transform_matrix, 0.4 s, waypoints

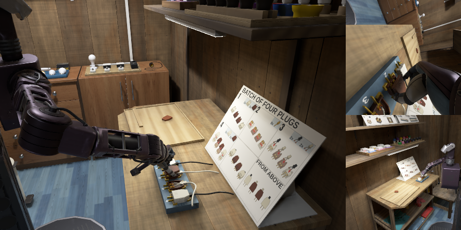R 397 -418 55, 48 -17 -86, 34 94 1, 20, tips 12 16 105, 13 61 106, 5 37 57, -8 35 51, -18 34 46. Base. Camera 19 -1019 587, 50 76 -42, 83 -56 -2
matrix: -0.808 0.339 0.482 0.397 0.296 0.941 -0.165 -0.418 -0.509 0.009 -0.861 0.055; gripper: 0.020; thumb: 0.012 0.016 0.105; index: 0.013 0.061 0.106; middle: 0.005 0.037 0.057; ring: -0.008 0.035 0.051; little: -0.018 0.034 0.046
base: 0.000 0.000 0.000

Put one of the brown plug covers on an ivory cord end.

matrix: -0.805 0.347 0.481 0.398 0.310 0.938 -0.158 -0.418 -0.506 0.022 -0.862 0.051; gripper: 0.005; thumb: 0.012 0.023 0.104; index: 0.013 0.055 0.105
